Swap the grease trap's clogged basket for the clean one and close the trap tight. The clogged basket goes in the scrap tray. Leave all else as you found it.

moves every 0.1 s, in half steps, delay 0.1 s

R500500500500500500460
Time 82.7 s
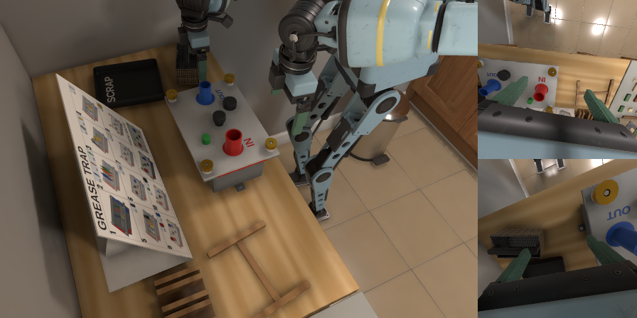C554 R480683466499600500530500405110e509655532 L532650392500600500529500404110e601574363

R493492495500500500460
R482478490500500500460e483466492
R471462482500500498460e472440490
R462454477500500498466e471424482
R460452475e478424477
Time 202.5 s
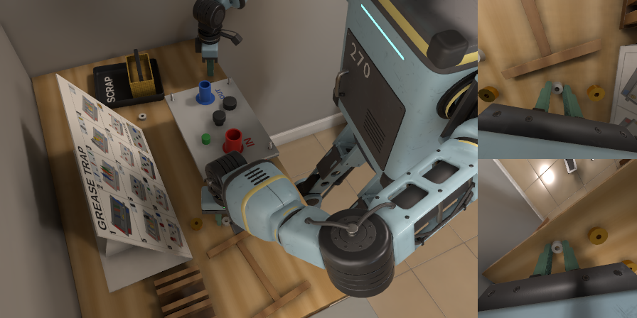C554 R488713492500600500503500400020e537627543 L502712356500600500400500496021e548626303

R500494500 L500494500
R500482500 L500482500
R503462490500488500500 L500462500500494500496
R510438472500464500500 L498440502500480500500e499464494
R519422449500442500500 L493420511500468500500e496452501
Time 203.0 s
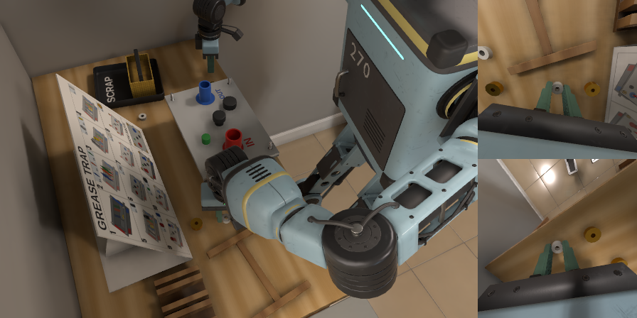C554 R489705489500600500515500401020e537625544 L502704356500600500401500490020e548622302

R528414425500426500500 L487404522500458500500e491450509
R532412411500416500500 L481400535500454500500e483452521
R535416404500410498500 L476408546500450498500e476456532
R533422408500408498500 L473420550500448498500
R531430417500406500500e447486457 L471432551500448500500
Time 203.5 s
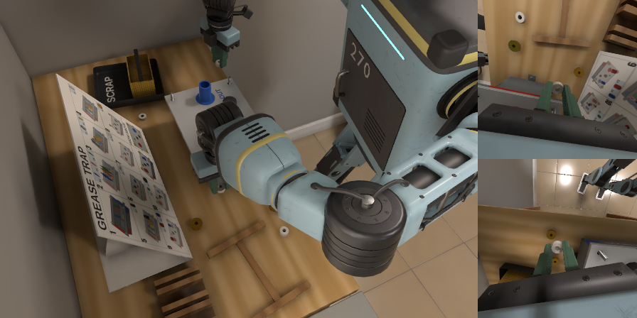C554 R497682466500600500581500441020e528622538 L496679366500600500414500449020e543609308

R526444428500410498500e451484456 L474448546500450500500
R521454438500414498500e458488460 L477460540500452500500
R518464453500420500500e467490466 L480472533500456502500
R514476468500432500500 L485484524500462500500
R507484481500452500500 L492488515500474500500
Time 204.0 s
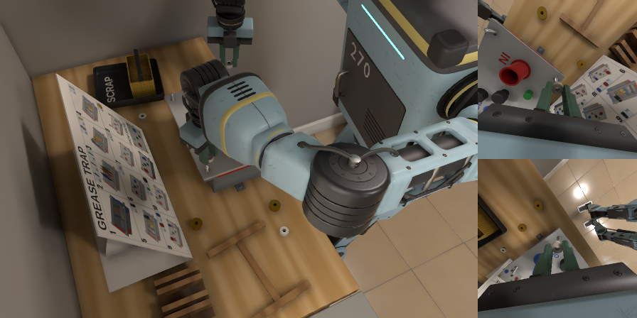C554 R503670452500600501599500513020e517619528 L491669376501600500443500418020e539605317

R503494492498478500500 L497494507
hold
R500500500 L500502500500500500500
L500500500
hold
hold
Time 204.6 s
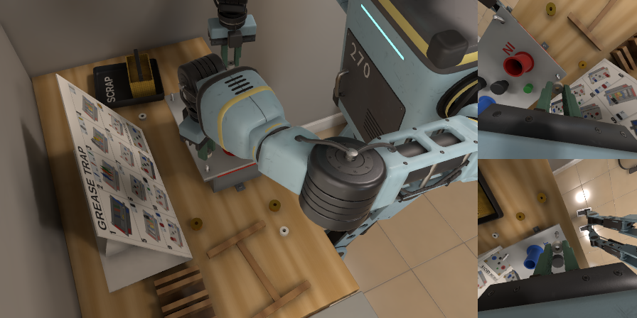C554 R503669451500600500597500523020e517619527 L490669377500600500447500415020e538604318

hold
R498514500 L500514500
R498528500 L498528500
R498538502 L498538500
R498542502 L498540498
R498546502 L500546500
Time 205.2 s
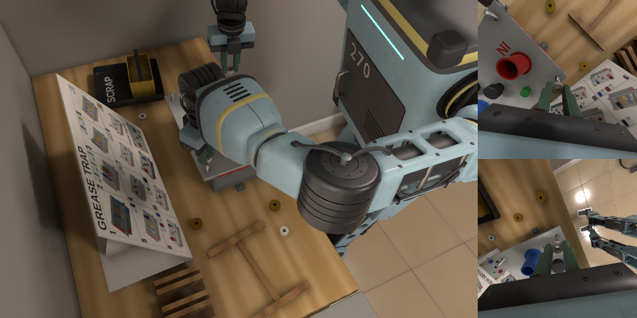C554 R503677451500600500597500522020e517622527 L490676377500600500447500415020e538608318

R498548500 L500546500e497518505
R500540500 L500540500
R500528500 L500528500
R500514500 L500514500
hold
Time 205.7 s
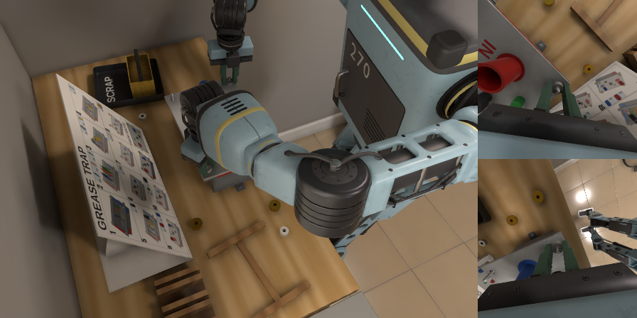C554 R503686451500600500597500523020e518626527 L490685377500600500447500415020e537612319

hold
R500502500502500500526 L500502500500500500526
hold
R500500500500500500500
L500498500
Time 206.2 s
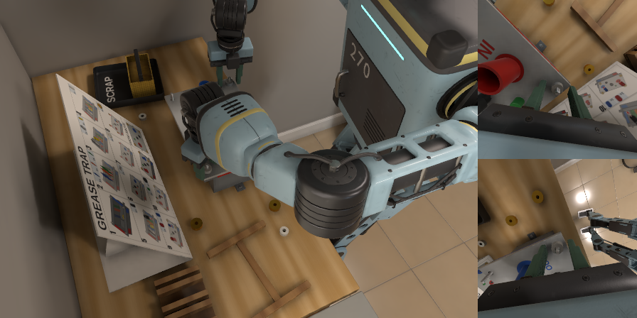C554 R503686451500600500597500523046e518626527 L490685377500600500447500415046e537613319

hold
hold
R500488500 L500488498
R500464500 L500464498
R493454511500486500500 L496448486500492500500
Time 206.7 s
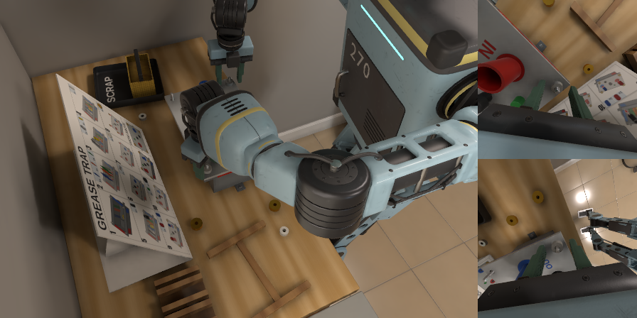C554 R503682451500600500597500523046e518625527 L490682376500600500447500415046e537611319

R482466533500464500500 L491448465500480500500
R467490555500442500500 L486468441500468500500
R458516571500430498500e540486543 L479496426500460500500e519492463
R458540573500420498500 L479528424500456500500
R463558564500410500500 L482560434500452500500
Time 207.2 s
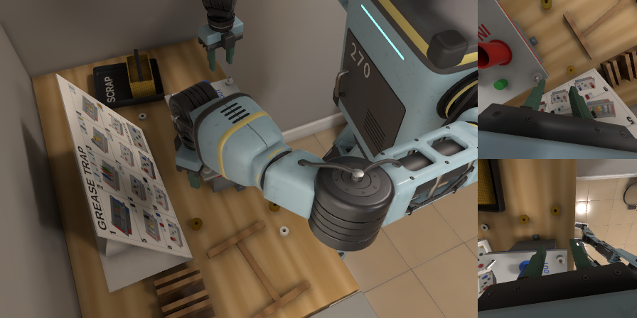C554 R494682465500600500573500569046e526621536 L486677361500600500475500403046e542608311

R473570550500406502500 L489584451500448500500
R480570533500406502500 L492588469498448500500
R489562520500408500500 L496578484498450500500e497536507
R495554509500410500500 L499566494500452500500e497528508
R497542505498418500500 L499550496500456500500
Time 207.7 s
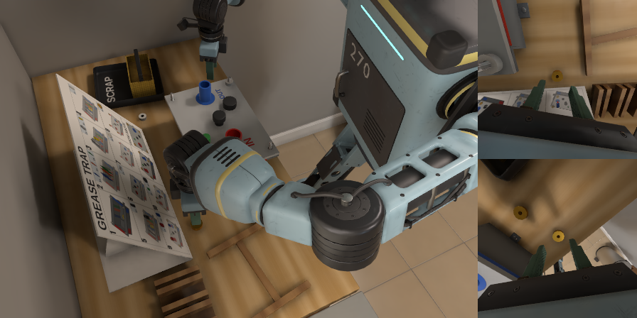C554 R490699474501600500496500600046e528625538 L484698353501600500522500402046e542619310

R498532502498430500500 L500538498500462500500
R500522500500450500500 L500526500500472500500
R500510498500474502500
hold
R500498500500500500500 L500500502500500502500
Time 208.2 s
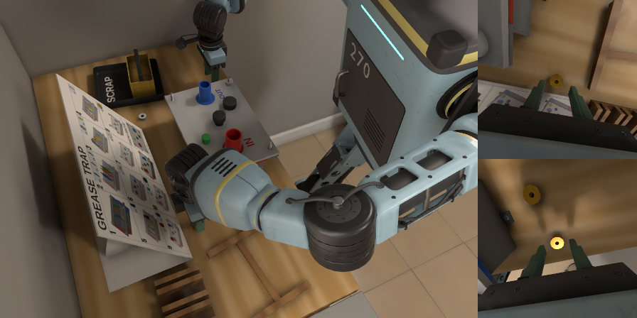C554 R489704474500600500458500591046e528627537 L484703353501600500541500409046e542622311

hold
R500500500
R502506500 L500506500
R506520501e498500498 L500518502
R508532499 L503532504
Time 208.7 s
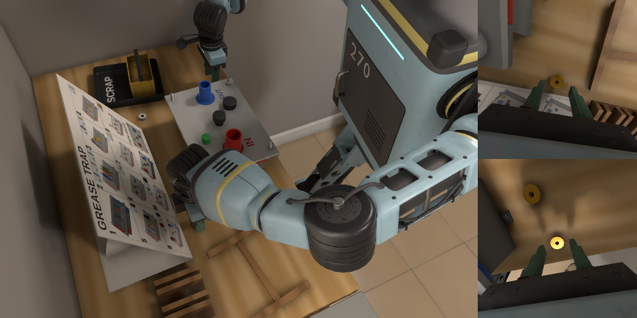C554 R490706474500600500459500591046e528627537 L484705353500600500541500409046e542623311

R504540499 L500540502
R500536500 L498534500
R500518500 L500518500
R500504500 L500504500
hold
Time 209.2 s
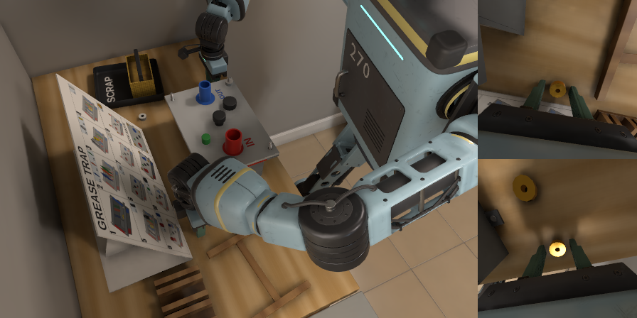C554 R490713474500600500459500591046e527629536 L484712354500600500541500409046e542627313

hold
hold
R500500500500500500477 L500500500500500500477
hold
hold
hold
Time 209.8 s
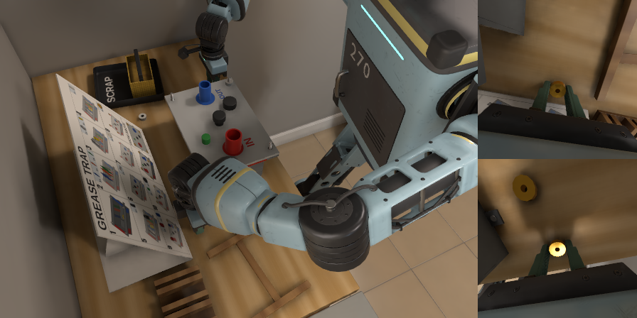C554 R490713474500600500459500591027e527629536 L484712354500600500541500409027e542627313

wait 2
R500494500500500500495 L500494500500500500495
R500484500 L500484500
R502464498500496500500 L500464502500490500500
R503440495500486500500 L503440504500472500500e501460492
R506416487500474500500 L504416512500454500500e501446492
